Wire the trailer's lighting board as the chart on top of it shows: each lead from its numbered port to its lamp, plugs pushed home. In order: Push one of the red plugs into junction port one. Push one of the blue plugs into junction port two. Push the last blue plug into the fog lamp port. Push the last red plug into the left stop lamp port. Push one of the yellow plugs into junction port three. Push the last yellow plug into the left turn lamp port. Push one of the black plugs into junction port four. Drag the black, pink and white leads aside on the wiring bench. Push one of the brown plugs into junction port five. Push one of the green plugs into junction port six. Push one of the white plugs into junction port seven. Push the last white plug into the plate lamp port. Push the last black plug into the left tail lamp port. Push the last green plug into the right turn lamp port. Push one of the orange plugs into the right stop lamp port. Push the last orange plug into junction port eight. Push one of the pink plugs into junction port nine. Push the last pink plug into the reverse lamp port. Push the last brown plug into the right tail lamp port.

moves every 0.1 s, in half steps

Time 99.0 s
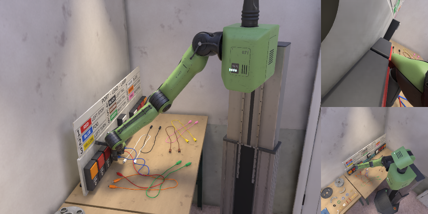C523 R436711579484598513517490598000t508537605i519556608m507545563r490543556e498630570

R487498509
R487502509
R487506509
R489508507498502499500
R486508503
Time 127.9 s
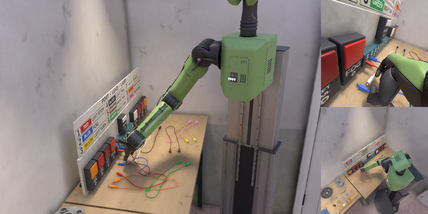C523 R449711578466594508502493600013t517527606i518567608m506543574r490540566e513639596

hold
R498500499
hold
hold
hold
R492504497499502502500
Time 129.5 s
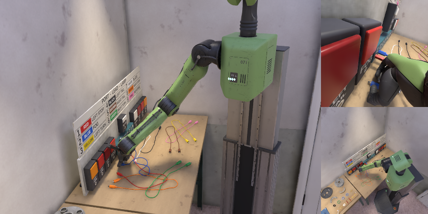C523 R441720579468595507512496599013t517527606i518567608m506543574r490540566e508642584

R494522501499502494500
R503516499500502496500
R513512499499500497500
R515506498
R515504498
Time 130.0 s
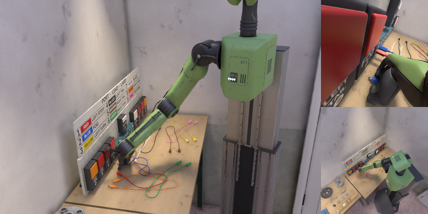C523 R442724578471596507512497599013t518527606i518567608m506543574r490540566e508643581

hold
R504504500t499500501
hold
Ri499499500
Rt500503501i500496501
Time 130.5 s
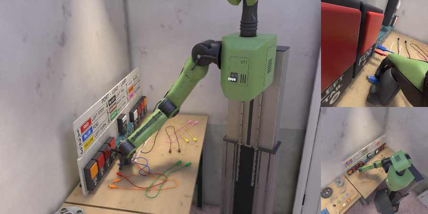C523 R443724578471596507512497599012t518528606i518567608m506543574r490540566e509643582

R503506502t500504500i500495500
Ri501495500
R502508504501500498500t499503500i500494499
Ri500495500
Rt499502501i500495500
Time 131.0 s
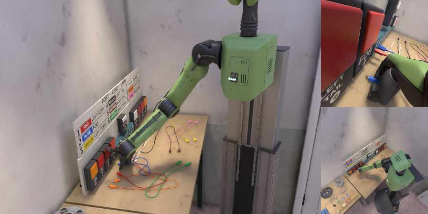C523 R443724578472596507512496599005t518532606i518561608m506543574r490540566e508643581

Rt500502501i501495500
Rt500503501i501494500
R502506504t500500499i501498499
R502500504501500503500t500503498i501496497m500500498r500500498
R501490503500500504500t500506497i501494496m500500497r500500497
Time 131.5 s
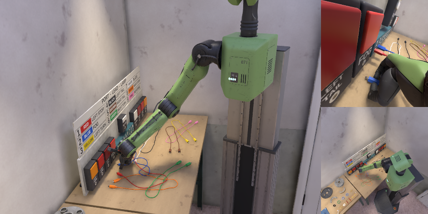C523 R443724578472596507512496599003t518532606i519558608m506543574r490540566e509643582

R500476504500498507500t500507497i501494496m500500497
R499464502502498508500t500505499i500495498m500500497r500500497
R502460501502498508500t500502499i500497499m500500497r500500497
R500458500503498511500m500500497
R500462500502498508500m500500497r500500497
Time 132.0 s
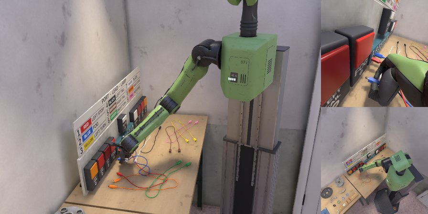C523 R443715578464593508511496599001t518534606i518558608m506543569r490540561e510641590

R501472498501498506500m500500497r500501498
R500484500
hold
R500500500499500502500m500501499r500501499
hold
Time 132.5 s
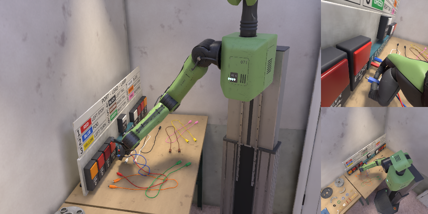C523 R443711578461592508510496599001t518534606i518558608m506544566r490541559e510640593

R502500501500500500500
hold
hold
R497502501504506493500
R493506500507512488500t500505497i501494497
R492506497510516485500t501509496i502491495
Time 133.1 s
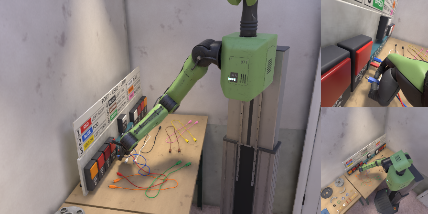C523 R442712579465593512514492599002t518534606i518558608m506544565r490542558e509640589

R498504496511518483500i502490495m500500499r500501499
R501502494509516482500t501510495i502490495m500501498r500501498
R504500493506512483500i501490495
R503500495504508490500
hold
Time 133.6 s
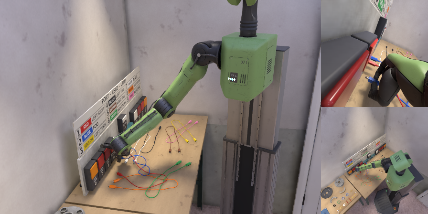C523 R443713578481596522525483595001t518534606i518556608m506545563r490543556e503641577

hold
hold
R495498504501496498500
R490498505500496496500
R488500504499498497500
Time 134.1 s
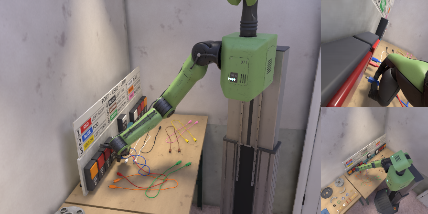C523 R442712579483596522523483596001t518534606i518556608m506545563r490543556e503641577

R487500501
R489498503
R489498503
R492498502
R492498502t502513493i502488493
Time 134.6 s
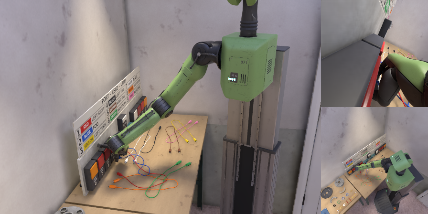C523 R440712579483596521523483596001t517534606i518556608m506545563r490543556e501640575

R493498500t503515492i503486492
R491498499t503517490i502484490
Rt504519488i499482486
Rt506521486i503481485
Ri504480485
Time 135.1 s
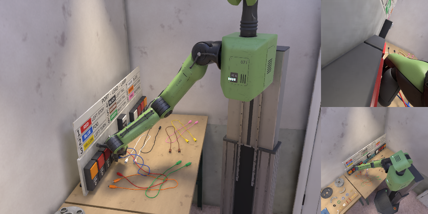C523 R439712579483596521523483596001t516535606i518557609m506545563r490543556e500639575

Ri505480485
hold
R494498501500500500500
R490498501
R487498501499500502500
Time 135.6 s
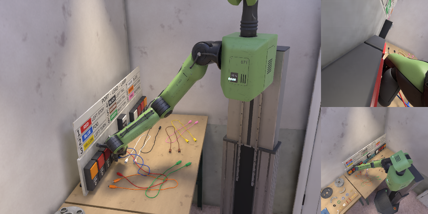C523 R438712579483596521523483596001t516535606i518557609m506545563r490543556e500639575

R487498501
R487498501
hold
hold
R487498501
R485498502
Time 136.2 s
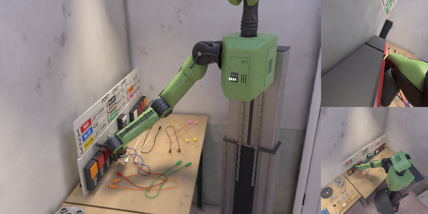C523 R438712579483596520523484596001t515535606i518557609m506545563r490543556e500639574

R480498502
R479498503499500502500
R477498502
R477498502t505520487i505479484
hold
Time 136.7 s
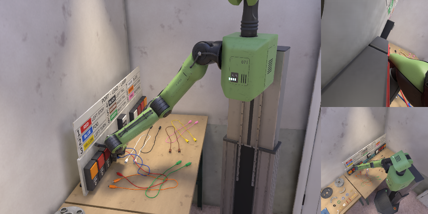C523 R437712579483596520523484596001t515535606i518557609m506545563r490543556e499639574

R483496501
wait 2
R490498501t503511494i503488493
R497498501t501500500i500499500
R498498499t500498500i499501500
R498496496t500497500i495503499
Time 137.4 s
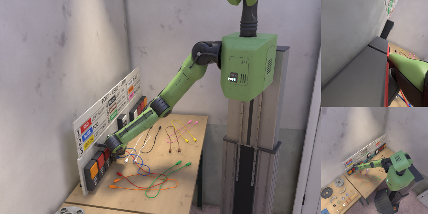C523 R436712580482596520523484596002t515534606i520557610m506545563r490543556e499639574

R506488494503498499500t500496501i498504499
R514476492506498499500t500493501i498510499m500499503r500499502
R521462489508500498500t501495500i498509499m500499506r500499505
R525452487508500498500t502497499i499505499m500498508r500497506
R524454489507498500500m500499507r500498506
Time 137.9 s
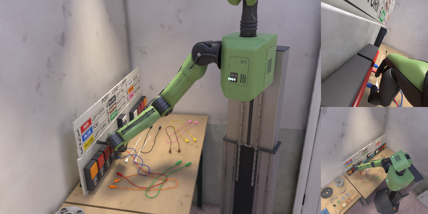C523 R440704577483595525522479595013t516527606i517568609m506544569r490541561e501639579

R518462490506498501500i500499499m500500505r500499505
R510478495
hold
Rm500500501r500500501
hold
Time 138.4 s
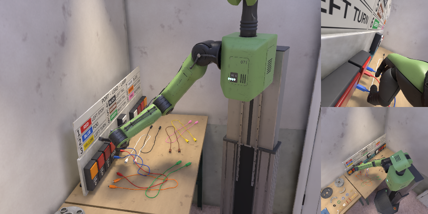C523 R443699576482595527521477595013t517527606i517567608m506544574r490540566e502639582

B500500501
B500500510
B500500524
B500500534
B500500530
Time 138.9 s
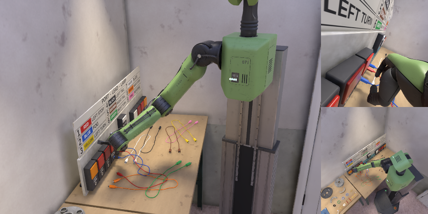C523 R441699567480595525515477596013t517527606i517567608m506543574r490540566e500639576

B500500515
hold
hold
hold
hold
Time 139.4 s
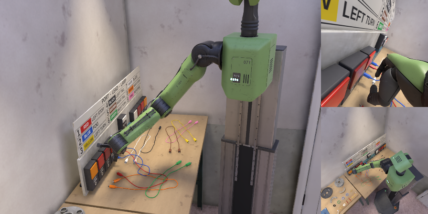C523 R441699563480595525513477597013t517527606i517567608m506543574r490540566e500639573

hold
R512516489494502506500
R524532477488508511500
R528534466488524519500
R529532457488536523500
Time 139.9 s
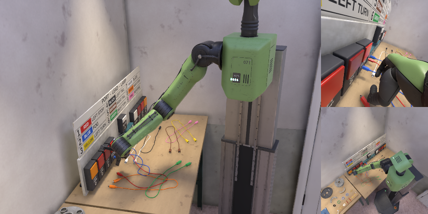C523 R445704558474594521523485596013t517527606i517567608m506543574r490540566e503642571

R525536464490536520500
R519540477494526513500
R512536489495514504500
R507528497497506501500
R501514498
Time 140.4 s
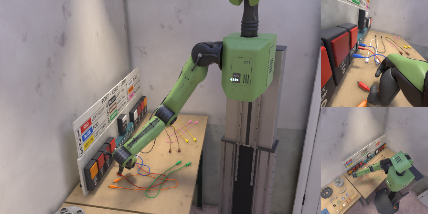C523 R449713553469592522544494590013t517527606i517567608m506543574r490540566e505644562

hold
hold
R500502500
hold
Rt501503500i501497500
